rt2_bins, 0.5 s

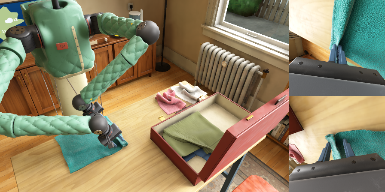R 743 -8 35, 0 43 -90, 0 -90 -43, 38. L 529 0 29, 0 50 -87, -1 -87 -50, 4. Base. Camera 1415 -301 939, -64 44 -63, 56 83 1

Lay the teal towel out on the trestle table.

0 118 130 154 94 128 127 154 128 128 128 128 128 128 253 128 128 128
